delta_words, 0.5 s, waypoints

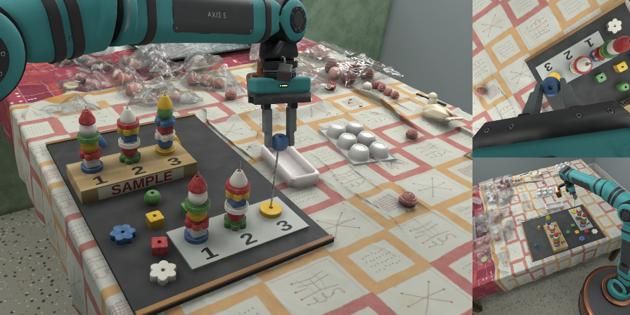R 114 447 812, 8 94 -33, -97 0 -25, 34. Camera 636, 3 52 85, 100 -7 0

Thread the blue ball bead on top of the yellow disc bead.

R down 63 near 1 close 8
